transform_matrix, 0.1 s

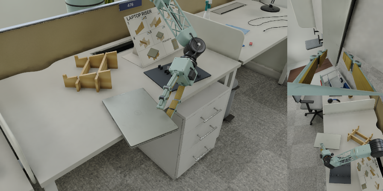R 1188 -272 36, 32 -82 -47, 10 52 -85, 72. Camera 1741 -855 718, -61 51 -61, 63 77 0
matrix: -0.942 0.104 0.319 1.188 -0.220 0.525 -0.822 -0.272 -0.252 -0.845 -0.471 0.036; gripper: 0.072

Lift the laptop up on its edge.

matrix: -0.937 0.106 0.332 1.198 -0.232 0.521 -0.821 -0.298 -0.260 -0.847 -0.464 0.022
